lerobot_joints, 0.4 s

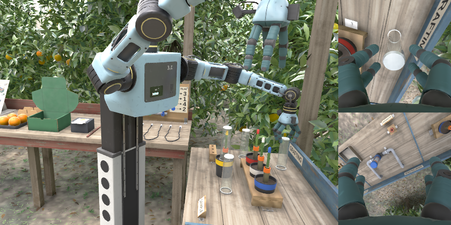R joints 132 8 -128 34 137 -110 -70, 557 -173 555, 0 0 -100, 0 100 0, 112, tips 19 -66 131, 19 66 131, -19 66 131, -19 -66 131. L joints 76 70 -90 69 -90 76 44, 481 523 158, 0 0 -100, 70 72 0, 49, tips 19 32 131, 19 -34 131, -19 -34 131, -19 34 131. Torso joints 775. Base. Camera 744 -789 592, -58 78 -25, 80 60 3
{"right_j1.pos": 132.2, "right_j2.pos": 8.0, "right_j3.pos": -127.9, "right_j4.pos": 33.9, "right_j5.pos": 137.0, "right_j6.pos": -109.7, "right_j7.pos": -70.1, "right_grip.pos": 100, "right_thumb_x.pos": 18.6, "right_thumb_y.pos": -65.9, "right_thumb_z.pos": 131.1, "right_index_x.pos": 18.6, "right_index_y.pos": 65.7, "right_index_z.pos": 131.2, "right_middle_x.pos": -18.6, "right_middle_y.pos": 65.7, "right_middle_z.pos": 131.2, "right_ring_x.pos": -18.6, "right_ring_y.pos": -65.7, "right_ring_z.pos": 131.2, "left_j1.pos": 75.9, "left_j2.pos": 70.5, "left_j3.pos": -90.1, "left_j4.pos": 68.8, "left_j5.pos": -89.6, "left_j6.pos": 75.7, "left_j7.pos": 44.1, "left_grip.pos": 44, "left_thumb_x.pos": 19.0, "left_thumb_y.pos": 31.6, "left_thumb_z.pos": 130.9, "left_index_x.pos": 18.6, "left_index_y.pos": -33.7, "left_index_z.pos": 131.3, "left_middle_x.pos": -18.6, "left_middle_y.pos": -34.4, "left_middle_z.pos": 131.5, "left_ring_x.pos": -18.6, "left_ring_y.pos": 33.7, "left_ring_z.pos": 131.2, "t1.pos": 775.1, "forward.pos": 0.0, "left.pos": 0.0, "turn_left.pos": 0.0}

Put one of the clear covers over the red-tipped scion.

{"right_j1.pos": 132.2, "right_j2.pos": 7.8, "right_j3.pos": -127.9, "right_j4.pos": 33.5, "right_j5.pos": 137.0, "right_j6.pos": -110.0, "right_j7.pos": -70.2, "right_grip.pos": 100, "right_thumb_x.pos": 18.6, "right_thumb_y.pos": -65.8, "right_thumb_z.pos": 131.2, "right_index_x.pos": 18.6, "right_index_y.pos": 65.7, "right_index_z.pos": 131.2, "right_middle_x.pos": -18.6, "right_middle_y.pos": 65.7, "right_middle_z.pos": 131.2, "right_ring_x.pos": -18.6, "right_ring_y.pos": -65.7, "right_ring_z.pos": 131.2, "left_j1.pos": 76.5, "left_j2.pos": 69.0, "left_j3.pos": -95.4, "left_j4.pos": 67.0, "left_j5.pos": -87.5, "left_j6.pos": 71.3, "left_j7.pos": 43.7, "left_grip.pos": 13, "left_thumb_x.pos": 19.0, "left_thumb_y.pos": 16.4, "left_thumb_z.pos": 131.0, "left_index_x.pos": 18.6, "left_index_y.pos": -13.5, "left_index_z.pos": 131.4, "left_middle_x.pos": -18.6, "left_middle_y.pos": -14.3, "left_middle_z.pos": 131.6, "left_ring_x.pos": -18.6, "left_ring_y.pos": 13.5, "left_ring_z.pos": 131.3, "t1.pos": 774.2, "forward.pos": 0.0, "left.pos": -0.1, "turn_left.pos": 0.0}
